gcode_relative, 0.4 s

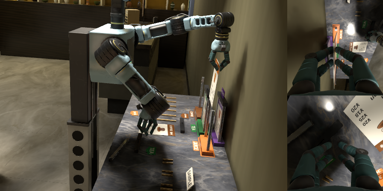R 213 67 65, 0 0 -100, 69 72 0, 14, tips 18 -15 131, 19 15 131, -19 15 131, -19 -15 131. L 533 45 449, 2 6 -100, -100 -1 -2, 0, tips 19 6 129, 19 -8 130, -19 -8 129, -19 6 129. Base. Camera 329 -1368 782, -9 94 -34, 99 12 5

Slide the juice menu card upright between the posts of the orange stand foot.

T1 G91 G1 X0.0 Y0.0 Z0.0 A0.0 B0.0 C0.0 S14.6
T2 G91 G1 X-0.1 Y-4.2 Z-6.0
